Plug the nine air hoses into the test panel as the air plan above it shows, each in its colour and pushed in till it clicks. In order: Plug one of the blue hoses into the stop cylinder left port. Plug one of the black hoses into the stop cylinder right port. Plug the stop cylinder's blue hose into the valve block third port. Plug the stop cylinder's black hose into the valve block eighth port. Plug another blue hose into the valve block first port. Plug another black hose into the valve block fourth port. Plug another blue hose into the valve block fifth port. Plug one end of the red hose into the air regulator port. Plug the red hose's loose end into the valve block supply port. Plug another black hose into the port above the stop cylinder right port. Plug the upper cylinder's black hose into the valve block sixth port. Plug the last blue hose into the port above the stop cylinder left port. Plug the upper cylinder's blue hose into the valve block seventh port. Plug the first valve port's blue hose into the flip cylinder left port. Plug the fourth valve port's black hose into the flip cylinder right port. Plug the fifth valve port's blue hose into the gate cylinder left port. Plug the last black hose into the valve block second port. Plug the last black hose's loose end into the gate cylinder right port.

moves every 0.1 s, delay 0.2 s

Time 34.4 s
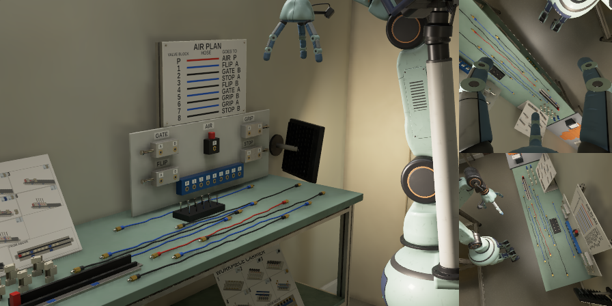C513 R548530667500600500465500406142t500418647i571541647m429541647e613511630

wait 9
R499502501t500501500i499500500m501500500
R495510507503501499500t500512500i490494500m510494500
R491520514506502498500
R485532522509502497500t500511499i491495499m509495499
R481540528511502496500t500507499i491495499m509495499
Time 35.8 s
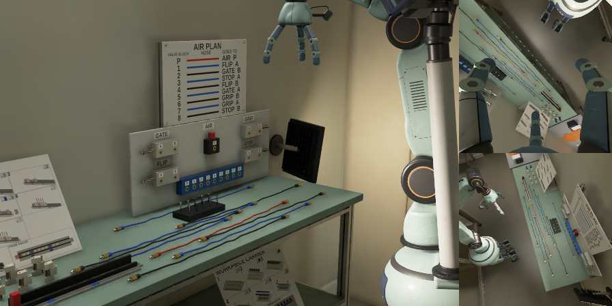C513 R546533669501600503464503407134t500425647i565537647m435537647e613511630

R480543530512501495500t500506500i490495500m510495500
R480544531513499496500t500505500i490494500m510494500
R480544530514497496500t500505500i489494500m511494500
R481545530514496496500t500507500i490494500m510494500
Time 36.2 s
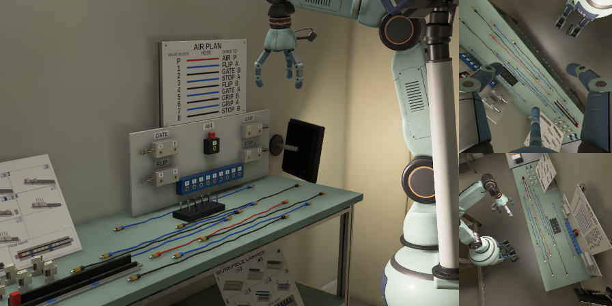C513 R539550681508598519463520409110t500435647i553531647m447531647e609512632

R480545530514495497500t500508500i490494500m510494500
R480545531513494497500t500509500i490494496m510494496
R480544531513493497500t500509500i490494493m510494493
R480544531512492497500t500509500i489494488m511494488
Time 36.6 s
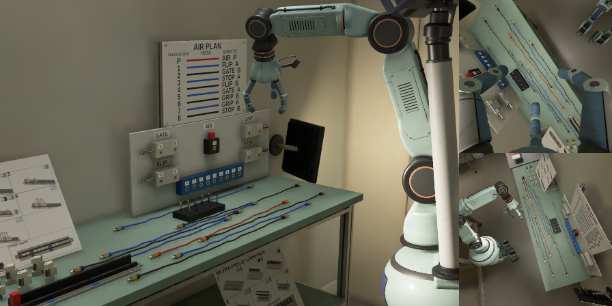C513 R530569695512592538470540413086t500444647i541524647m459524647e602514635

R480545531511490497500t500510498i489494489m511494489
R480545531511490498500t500512493i490494493m510494493
R481545531510489498500t500512490i491494497m509494497
R482544531508489499500t500512488i495497499m505497499
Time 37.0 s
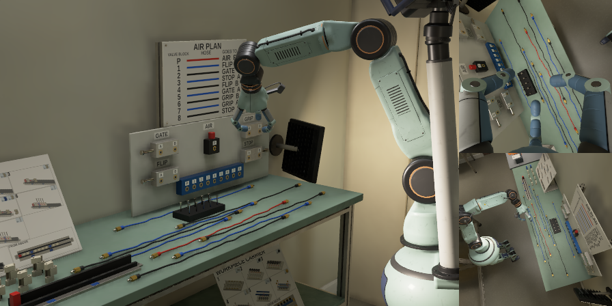C513 R522588709511584554484555418056t500456645i527516634m473516634e593518639

R481544532507488499500t500510493i495497500m505497500
R481544532507488500500t500508496i496498500m504498500
R481544532506488501500t500506499i496498500m504498500
R482545532505487501500t500505500
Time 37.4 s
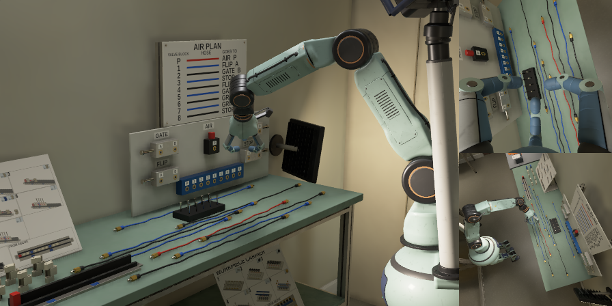C513 R513607723504577564499564423035t500471633i520512633m480512633e583524645

R482543532503487501500t500505500
R482542531502488502500t500504499i498499499m502499499
R485533525502490502500t500508496i491494494m509494494
R490523517502493502500t500502498i497498498m503498498
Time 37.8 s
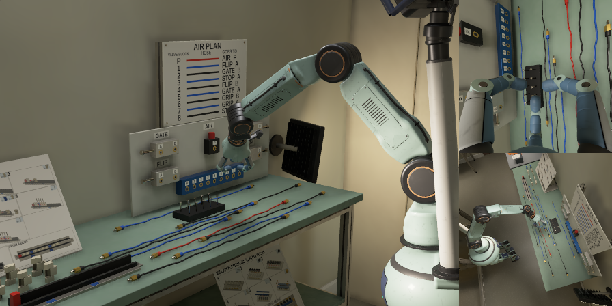C513 R505626737492573567512568428026t500477633i517510632m483510633e574534654

R495511509501496502500t500507497i491495495m509495495
R499504503t500499502i505503503m495503503
hold
Ri507504504
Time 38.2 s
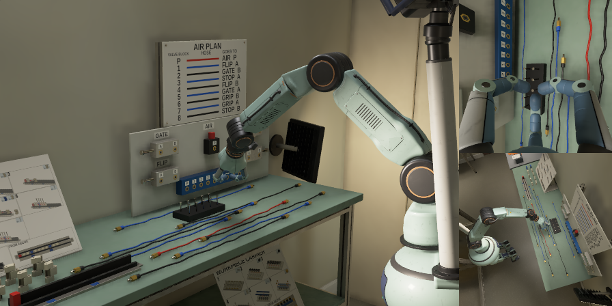C513 R501635743484572567517569430011t500483630i510506629m490506629e569540660

Rm497502502 B501500499
B506496493
B516489480
B526480466
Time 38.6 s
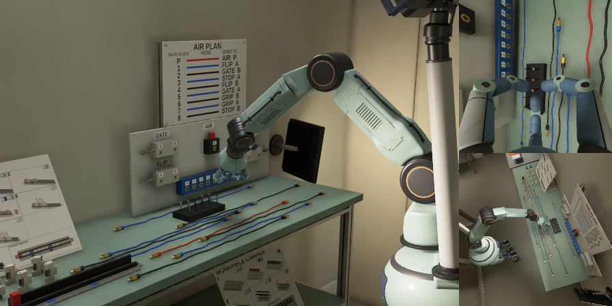C513 R501635743484572568516569430022t500481632i517510632m484509632e570540660

B536473454
B542468446
B545466442
B545466442
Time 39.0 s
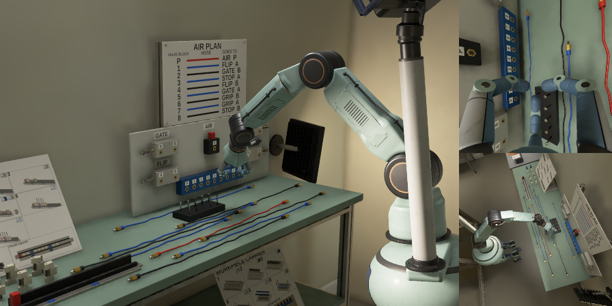C513 R507635769492572569508569429023t500481632i517510632m483510633e566540676

B542468445
B537473452
B529479461
B519486475
